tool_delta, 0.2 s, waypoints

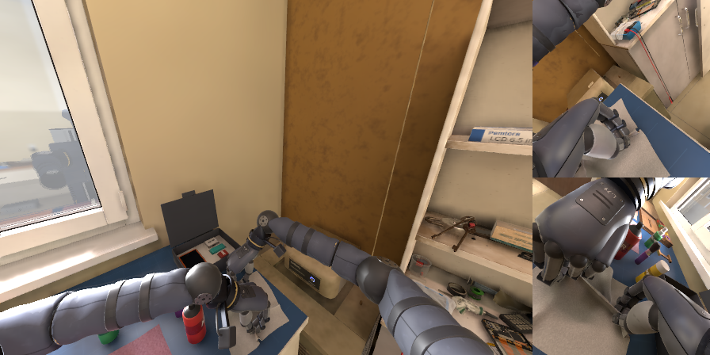R -78 510 425, 0 100 1, -88 0 -47, 0, tips 15 40 125, 21 53 124, 4 51 121, -10 38 59, -21 37 55. L -28 511 306, 0 100 0, -88 0 -47, 0, tips 15 -39 125, 22 -52 123, 5 -51 121, -10 -38 58, -21 -38 54. Base. Camera 1306, 0 32 95, 100 0 0

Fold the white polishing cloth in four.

R499499505500500500500t499494499i499495497m500497498r500500500l501500500 L499501504499500500500t500498500i499505498m500501499r500500500l500500500
